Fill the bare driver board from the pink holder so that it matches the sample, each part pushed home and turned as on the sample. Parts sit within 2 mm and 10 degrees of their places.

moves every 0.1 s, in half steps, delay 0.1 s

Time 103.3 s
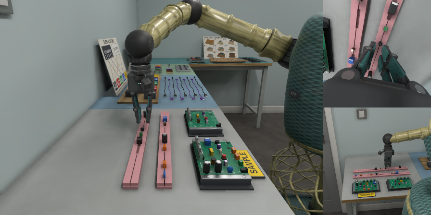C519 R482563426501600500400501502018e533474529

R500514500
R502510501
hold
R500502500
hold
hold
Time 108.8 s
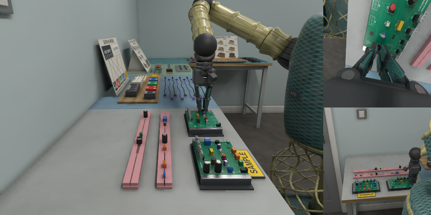C519 R540566462500600500400500502010e556465573

hold
hold
R500500500
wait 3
R500500500500500500510
R500502500500500500505
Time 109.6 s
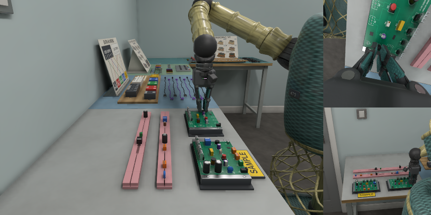C519 R540566462500600500400500502010e556465573

hold
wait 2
R501498498
hold
hold
R500492500
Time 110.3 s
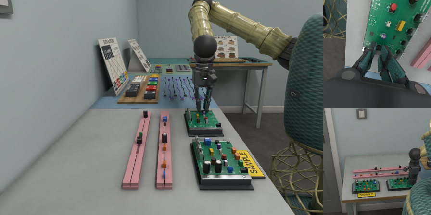C519 R540566462500600500400500502016e556465573

R500484500
R498476499
R495472496
R482476485
R465482471
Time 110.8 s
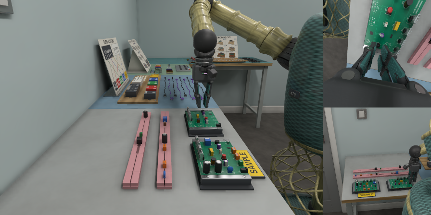C519 R538560461500600500400500502016e557463572

R445490454
R428498440
R411502429
R402502421
R396500416
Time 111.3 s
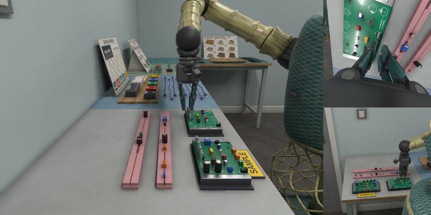C519 R517559444501600500400501502016e546464554

R394500414
R396502416
R401502422
R413504430
R427506441
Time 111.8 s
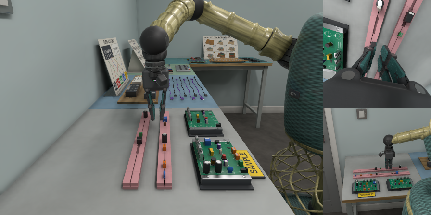C519 R490560422502600500400502502016e534471528

R446510458
R468514473
R485516487
R495516496
R499512502
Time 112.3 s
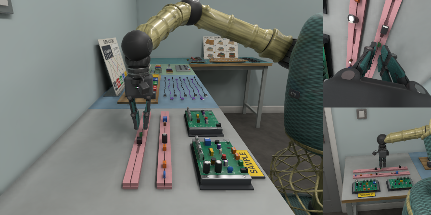C519 R482563415501600500400501502016e531475520

R500508500
hold
hold
hold
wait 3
R499504502
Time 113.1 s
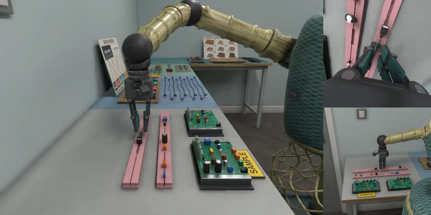C519 R482564415500600500400500502016e531476520

R499510502
R500514500
R500514500
R500510500
R502506501
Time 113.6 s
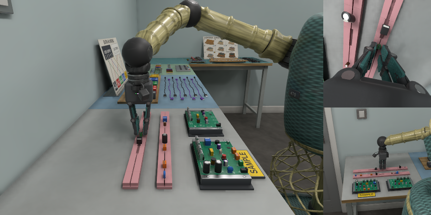C519 R482567415500600500400500502016e530477520

hold
R500500500
R500500500500500500484
hold
R500500500
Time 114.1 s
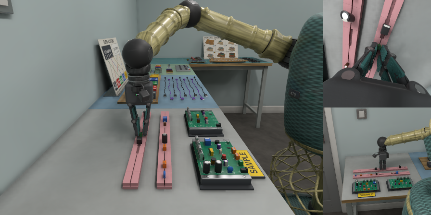C519 R482568416500600500400500502008e530477520

hold
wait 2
R501488498
R507476501
R528462507
R552456515
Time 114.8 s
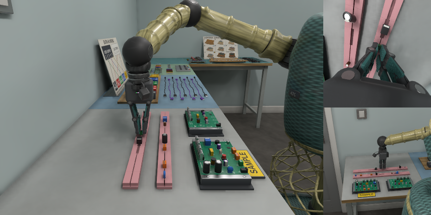C519 R483565416500600500400500502008e532474522

R582460524
R605470530
R624484533
R635494537
R639500540
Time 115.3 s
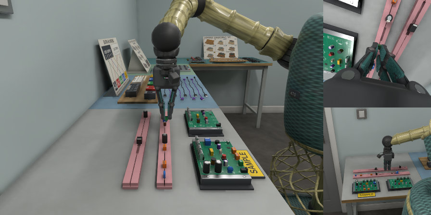C519 R510557424499600500400499502008e540463536

R634500539
R622504534
R607508532
R579514521
R551520514
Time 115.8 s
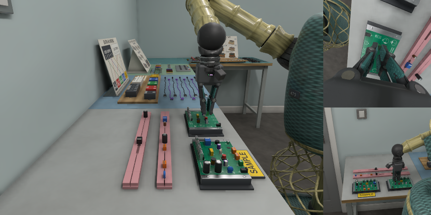C519 R542558433499600500400499502008e547456545

R525522508
R509520502
R501516498
R500512497
R500506500
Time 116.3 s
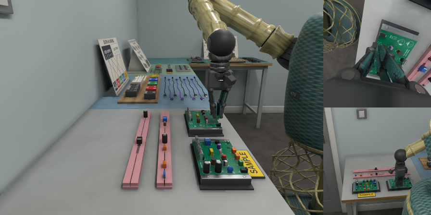C519 R547563435500600500400500502008e546457544

hold
hold
hold
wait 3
R501502498
R501506498
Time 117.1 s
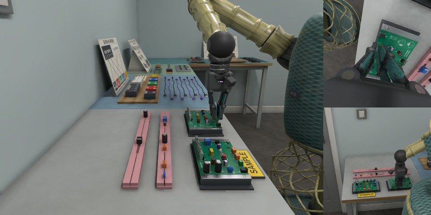C519 R547564435500600500400500502008e546457544

R500506500
R498506499
R500506500e494510501
R501508498
R500508500
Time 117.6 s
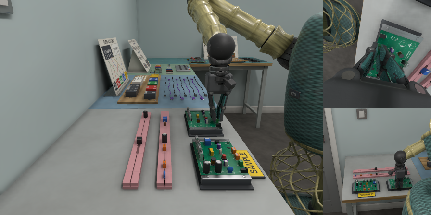C519 R547566435500600500400500502008e545459544

R500506500
R500504500
hold
hold
R500500500
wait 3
R500500500500500500510
R501502498500500500504
